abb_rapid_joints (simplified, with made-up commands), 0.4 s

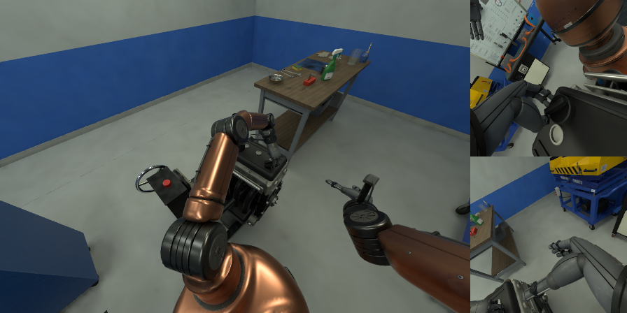R joints -48 15 -20 141 47 -31 48, 441 -3 1185, 53 72 -45, 63 -69 -36, 81, tips 13 -10 103, 18 89 104, 3 90 105, -11 90 102. L joints 28 62 14 56 0 78 -126, 529 283 965, 1 -2 -100, 30 95 -1, 13, tips -5 -34 98, 20 -62 106, 4 -57 105, -8 -36 49. Torso joints 218. Camera 38 52 1605, 46 47 -76, 71 -71 0
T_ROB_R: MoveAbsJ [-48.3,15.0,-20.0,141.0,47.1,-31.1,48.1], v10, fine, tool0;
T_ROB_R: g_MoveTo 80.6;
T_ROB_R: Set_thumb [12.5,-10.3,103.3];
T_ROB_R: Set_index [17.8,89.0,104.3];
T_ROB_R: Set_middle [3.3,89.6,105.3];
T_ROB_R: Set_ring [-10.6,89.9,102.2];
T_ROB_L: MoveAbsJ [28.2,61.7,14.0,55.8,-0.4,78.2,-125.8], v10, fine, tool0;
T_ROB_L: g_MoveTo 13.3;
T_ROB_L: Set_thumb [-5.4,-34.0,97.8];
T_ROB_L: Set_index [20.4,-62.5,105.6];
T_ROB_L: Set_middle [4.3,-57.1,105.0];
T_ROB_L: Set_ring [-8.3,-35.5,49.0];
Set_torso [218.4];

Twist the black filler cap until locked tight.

T_ROB_R: MoveAbsJ [-48.1,14.9,-20.1,141.0,46.8,-31.0,48.3], v20, fine, tool0;
T_ROB_L: MoveAbsJ [28.5,61.3,13.7,56.5,-0.8,77.9,-125.9], v40, fine, tool0;
T_ROB_L: g_MoveTo 74.1;
T_ROB_L: Set_thumb [19.1,9.9,102.8];
T_ROB_L: Set_index [20.3,-77.7,105.6];
T_ROB_L: Set_middle [5.2,-78.0,105.3];
T_ROB_L: Set_ring [-8.2,-33.9,55.3];
